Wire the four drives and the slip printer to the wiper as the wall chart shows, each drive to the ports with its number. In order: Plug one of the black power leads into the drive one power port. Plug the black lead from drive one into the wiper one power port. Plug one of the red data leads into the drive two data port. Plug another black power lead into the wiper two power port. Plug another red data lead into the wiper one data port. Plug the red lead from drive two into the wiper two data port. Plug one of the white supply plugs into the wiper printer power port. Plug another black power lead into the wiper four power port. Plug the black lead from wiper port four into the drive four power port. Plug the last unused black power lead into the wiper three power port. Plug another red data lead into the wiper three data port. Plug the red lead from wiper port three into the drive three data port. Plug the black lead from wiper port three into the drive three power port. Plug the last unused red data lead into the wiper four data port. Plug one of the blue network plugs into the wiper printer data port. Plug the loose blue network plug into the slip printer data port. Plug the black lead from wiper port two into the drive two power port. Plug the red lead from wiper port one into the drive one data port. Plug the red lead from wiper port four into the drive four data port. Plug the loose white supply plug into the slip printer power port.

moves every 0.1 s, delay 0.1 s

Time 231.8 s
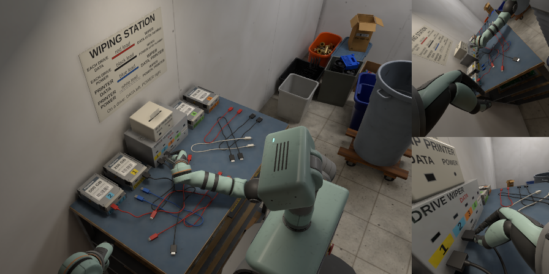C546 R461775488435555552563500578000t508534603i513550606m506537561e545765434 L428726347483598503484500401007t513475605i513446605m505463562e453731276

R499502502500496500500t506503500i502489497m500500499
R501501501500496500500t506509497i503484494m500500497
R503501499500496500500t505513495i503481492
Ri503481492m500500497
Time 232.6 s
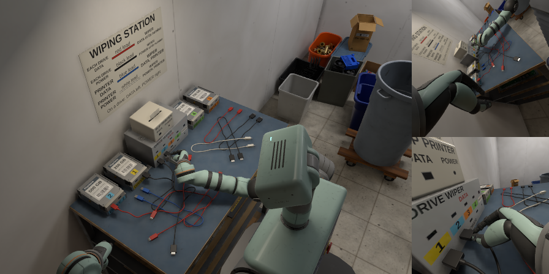C546 R462775487432555549559500581000t513534603i516548606m506537556e550766435 L427727347483599502484500401007t513475605i513446605m505463562e453731276

R501499500500500500500
hold
Rm500501498
hold
R501499500500500500500
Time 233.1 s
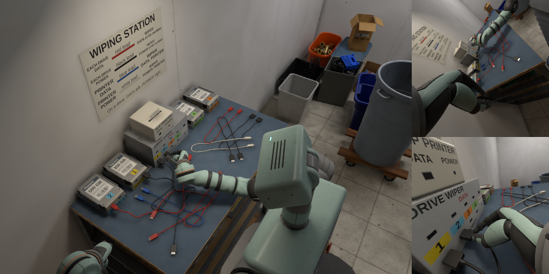C546 R462775487433555549559500581000t513534603i516548606m506538553e550766435 L427727347483599502484500401007t513475605i513446605m505463562e453731276

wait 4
Rt501510496i500484493m500500501
Rt501502499i499493497m500499504
Rt500492501i498503499m500499507
Rt500490501i498507499
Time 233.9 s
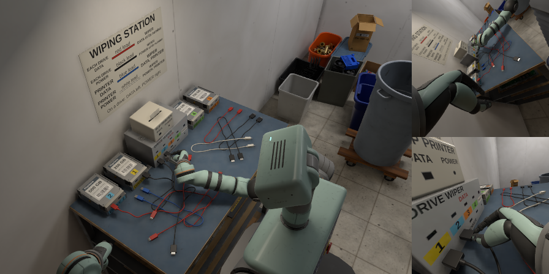C546 R462775487433555549559500581000t513533603i515548606m506537556e550766435 L427727347483599502484500401007t513475605i513446605m505463562e453731276

Rt500489501i498508499m499500505
Ri498506500m499500504
Rt500497500m500500502
R502498501t499500500m500500502
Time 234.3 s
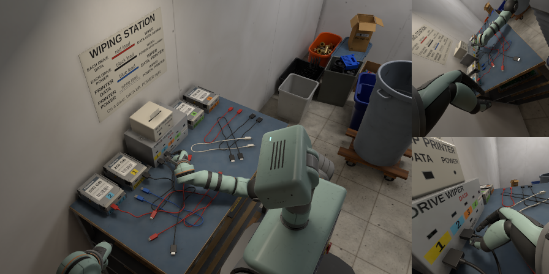C546 R462775487433555549559500581011t513522604i513555605m505537562e550766435 L427727347483599502484500401007t513475605i513446605m505463562e453731276

Rt500501500
hold
R505491496500498500500i500499500
R511480489500495500500
